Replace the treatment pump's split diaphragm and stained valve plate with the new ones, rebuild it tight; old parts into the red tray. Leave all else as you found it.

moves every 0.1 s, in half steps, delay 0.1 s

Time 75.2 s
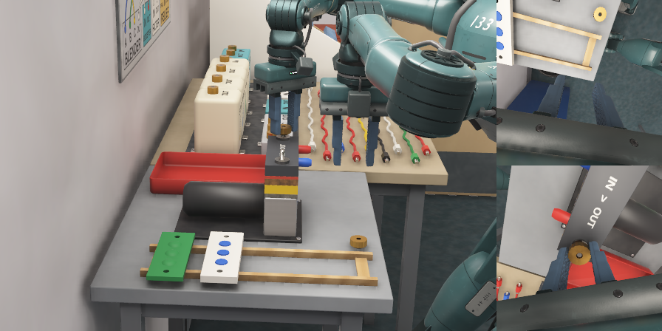C521 R519621614500600500423500436029e549566683 L542611547500600500600500495039e552563473

R498500504500394502500
R498500502502394500500
R498500502502396500500e500494500
R498500502500396500500
R498500502500396502500
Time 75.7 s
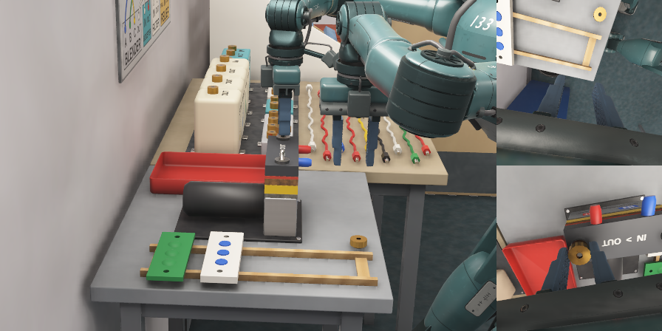C521 R519621614501600500511500401029e549567683 L542611547500600500600500495039e552563473

R498498500500402502500
R498496500500438500500
R498492500
hold
R500498500500500502500
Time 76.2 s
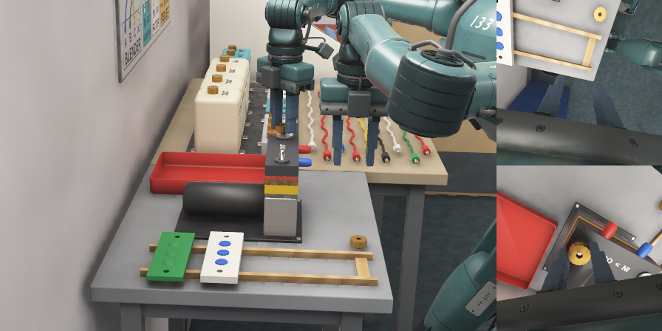C521 R518620615501600500563500422029e549567683 L542611547500600500600500495039e552563473

hold
hold
R500480500
R500460502500502500500 L498500502
R507458514500512500500 L489500515
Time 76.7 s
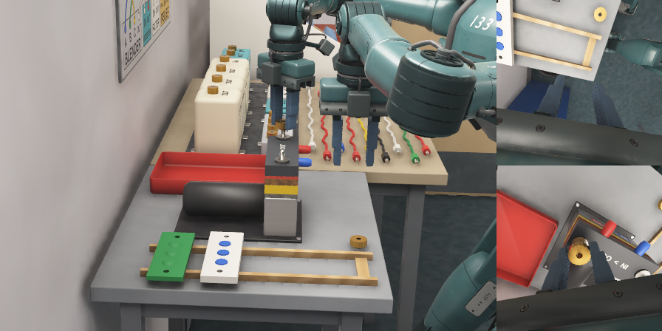C521 R518617615500600500563500422029e549566683 L542611547500600500600500495039e552563473

R517470527500524498500 L476498533
R524494543500530500500 L459498558
R529516553500534500500 L446498575e450488573
R531530555500536498500 L438500583
R529536553500536498500 L434502587500500502500
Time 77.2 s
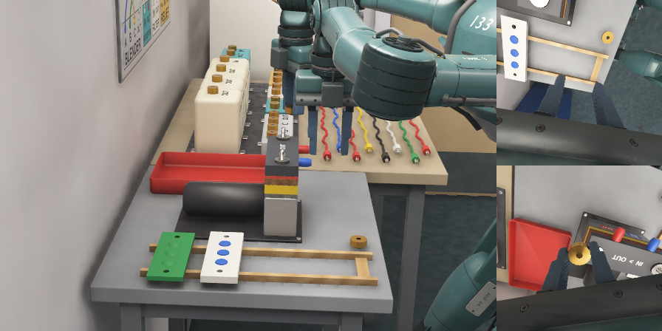C521 R524614625500600500542500409029e555565691 L532611561501600500600499495039e543562485

R529540551500536500500 L436506585
R526544549500536500500 L440510579
R526544547500534500500e546514538 L455514560
R526546547500534500500e548512536 L472516539
R524548543500536500500 L487512519
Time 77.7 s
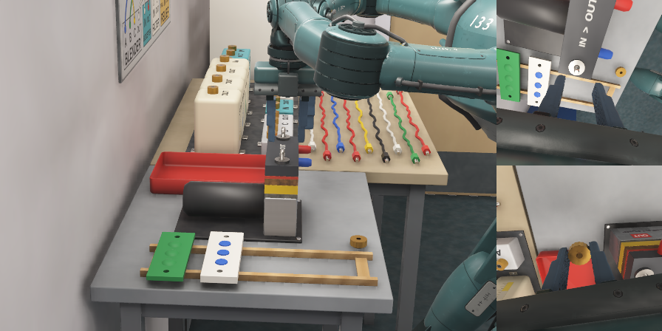C521 R531626638500600500509500400029e567570703 L517613581501600499600499495039e533562507

R524552541500536498500
R520554539502536500500
R520558535502534500500
R515560527500532500500
R511562519500530500500
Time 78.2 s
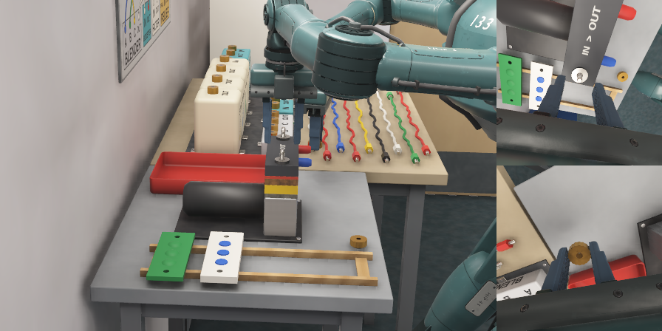C521 R537641649500600500475500403029e579575710 L516614583500600500600500495039e532563509

R504554510500518500500
R502542504500506500500
R500522500
hold
R500500500
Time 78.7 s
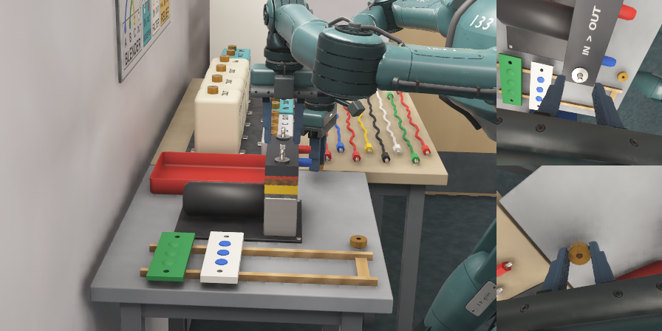C521 R538652651500600500465500406029e581579710 L516614583500600500600500495039e533563509

hold
R500502500 L500502500
R500518500 L500520500
R500532500 L500538500
R500532500 L500542500
R500524500 L502534500
R500512500 L502518500
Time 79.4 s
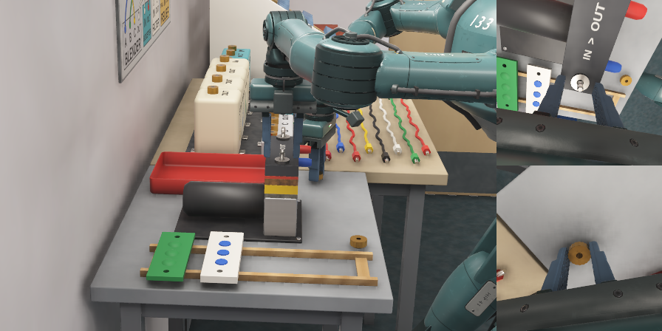C521 R538658651501600500465500406029e580581710 L516622583500600500600500495039e532566509

hold
hold
L498500500500500500461
hold
hold
L500500500
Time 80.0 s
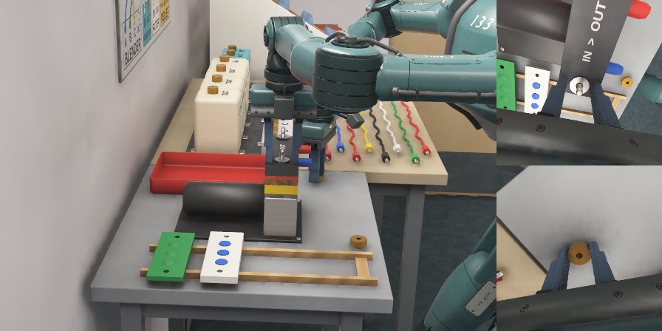C521 R538658651500600500465500406029e580582710 L516623583500600500600500495029e532567509

hold
hold
hold
hold
R500506500500500500513 L500490500
L500476500
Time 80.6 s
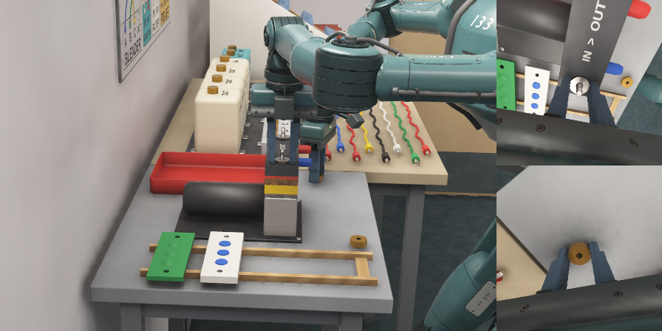C521 R538658651500600500465500406029e580582710 L517623583500600500600500495024e532567509

L498462502
L502454502
L516452503500502500500
L534460504500504500500
L558486507500504500500
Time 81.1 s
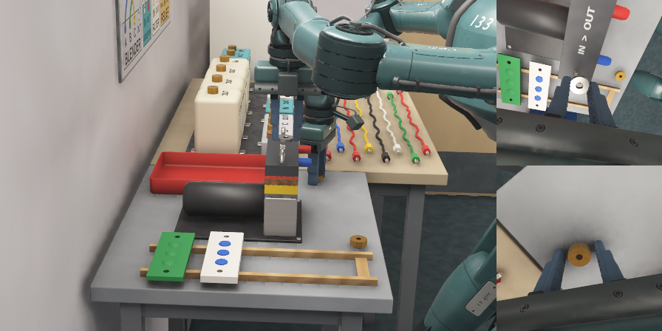C521 R538659650500600500465500406042e580582709 L519612583500600500600500494024e533562509

R500496500 L579516510500504500500
R500480500 L585540512500504498500
R498460500500502502500 L581556512500506498500
R498438500500508502500e506470506 L573570510500506498500e495524516
R500424496500516500500e504470506 L565578509500506500500e493532518
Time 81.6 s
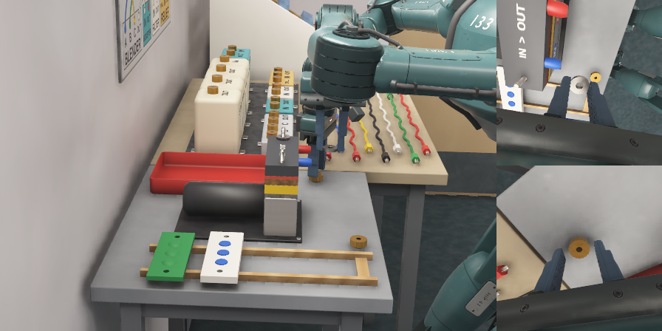C521 R538653651500600500463500407042e580580710 L539620586500600500599500489024e532564510

R496420490500526498500e496476500 L552584505500506500500e493546518
R491424482500534498500e486478495 L542590504e497550520
R485430473500536500500e473478487 L526590503500504500500e499550516
R480436465500536500500 L514582501e500544510
R476440457500538500500 L506564502502502500500
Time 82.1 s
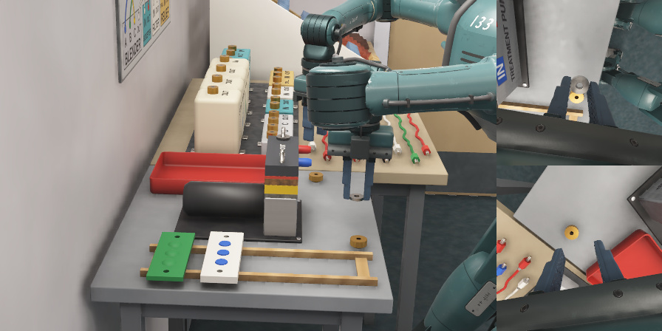C521 R536632646499600500439500421042e578573709 L551644587500600499599500485024e531576515

R474446451500538498500 L502544500
R471452447500538498500 L498524498
R469456443500538500500
R467462442500538500500
R465468440498536500500
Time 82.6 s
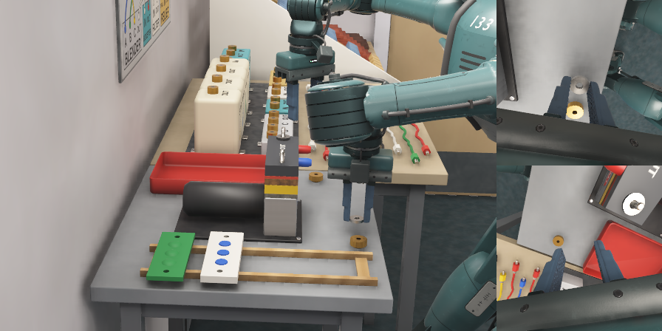C521 R528618632500600500415501447042e564568700 L551652587500600500599500485024e531582516

R465474436500536500500
R465482438500536502500
R471494447500532502500e466488456
R478504461500524500500e476492467
R489506479500512500500
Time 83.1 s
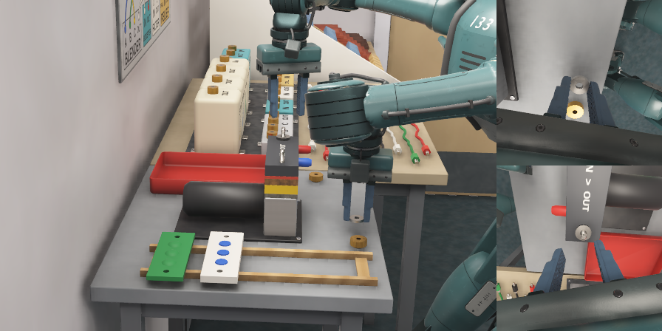C521 R519614616500600500403500477042e551564686 L551652587500600500599500485024e531582516

hold
hold
R500500502498500500500
hold
R500504500500500500500 L500502500
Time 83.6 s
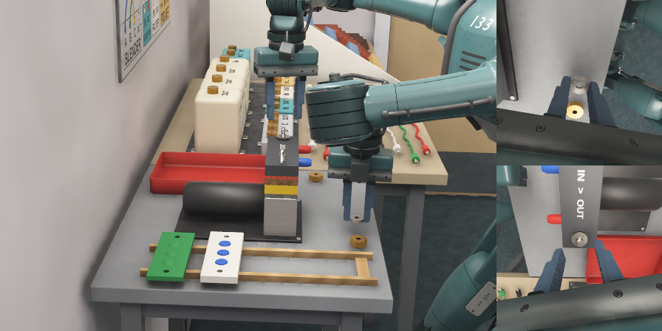C521 R518614615500600500402500481042e549563683 L551652587500600500599500485024e531582516

R500522500 L500516500
R500542500 L500532500
R498546500 L502532500
R500538500 L500524500
R500520500 L500512500
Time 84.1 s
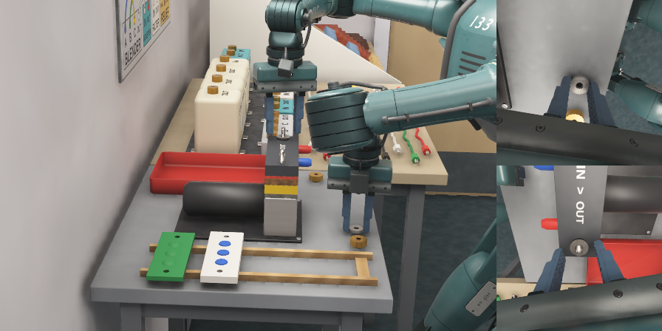C521 R518622615500600500402500481042e549567683 L551658587500600500599500485024e532585516

hold
hold
R500500500500500500460
R500500500500500500460
R498500500500500500460
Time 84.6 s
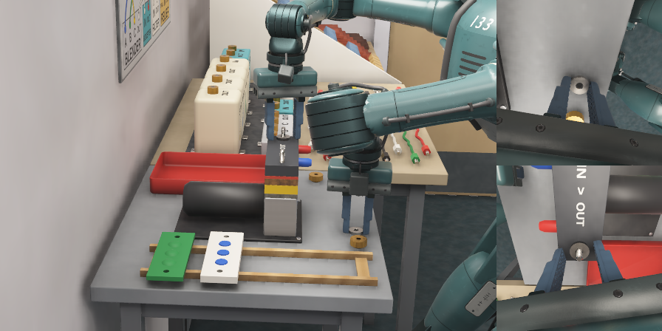C521 R518624615500600500402500480036e549568683 L551658587500600500599500485024e532585516

hold
R500500500
hold
hold
hold
R500490500 L500506500500502500515
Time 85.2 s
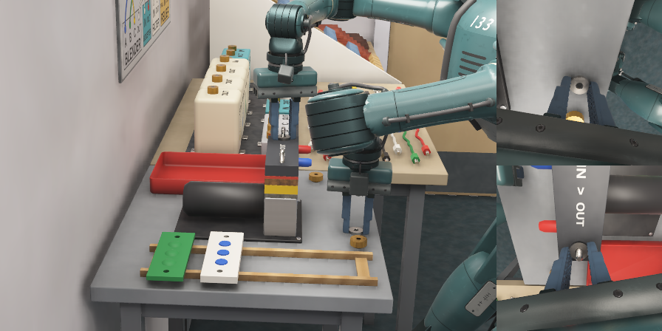C521 R518624615500600500402500480023e549568683 L551658587500600500599500485024e532585516

R500476500
R500462500
R502456502
R515458513500502500500
R529470529500506500500
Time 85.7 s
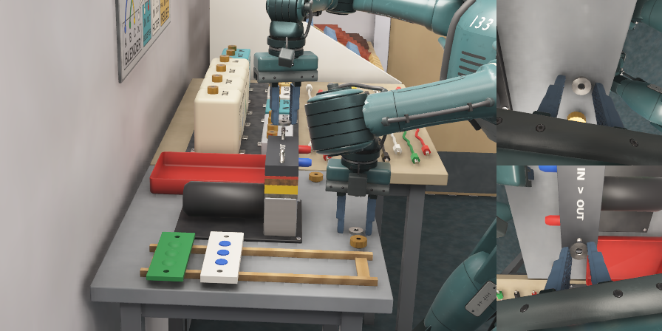C521 R519616615500600500402500481023e549565683 L550659587500600500599500484039e532585517

R549498550500510500500
R565526565500512498500
R573544568500512498500
R571554567500512500500e573520566
R567562565502512500500
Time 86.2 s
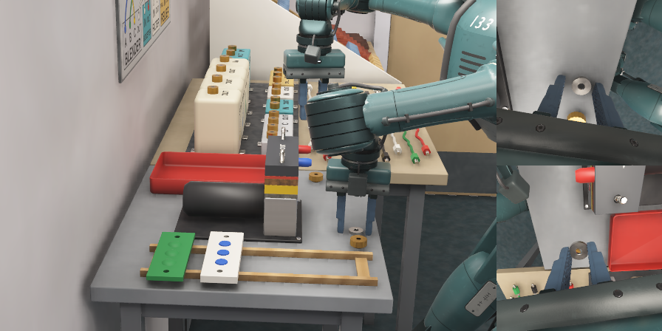C521 R534620630500600500400500490023e562567698 L550659587500600500599501484039e532585517

R565566563502510500500 L506500500
R561570561500510498500 L506486500
R557576557500512498500 L502464500500498500534
R546582546500512500500 L498436500
R536582532500510500500 L498414500
